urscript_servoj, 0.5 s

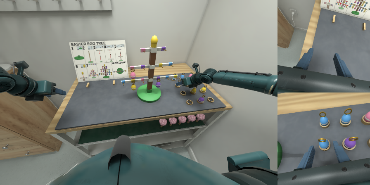R joints 91 68 -113 91 72 -27 26, 591 -393 920, 67 12 -73, 18 -98 0, 50. L joints 72 78 -68 122 65 -71 46, 479 339 1026, 57 0 -82, -1 -100 0, 56. Torso joints 410. Base. Camera 111 -12 1341, 71 -10 -70, -14 -99 0
servoj([1.5952, 1.1805, -1.9653, 1.5807, 1.2548, -0.4769, 0.4482]) # right
rq_move(138) # right
servoj([1.2575, 1.3667, -1.1824, 2.1325, 1.1411, -1.2360, 0.7964]) # left
rq_move(125) # left
set_torso([0.410])
set_base([0.000, 0.000, 0.0000])

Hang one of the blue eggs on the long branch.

servoj([1.5419, 1.0921, -1.9615, 1.4671, 1.2864, -0.4275, 0.4295]) # right
